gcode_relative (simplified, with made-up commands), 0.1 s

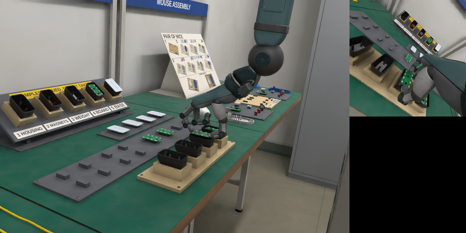R 101 -452 49, 5 -3 -100, -1 -100 3, 28, tips 15 18 107, 16 78 107, 7 45 66. Base. Camera 805 -167 310, -85 -44 -28, -48 87 8

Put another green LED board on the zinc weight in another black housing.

G91 G1 X0.0 Y0.0 Z0.0 A0.0 B0.0 C0.0 S12.6
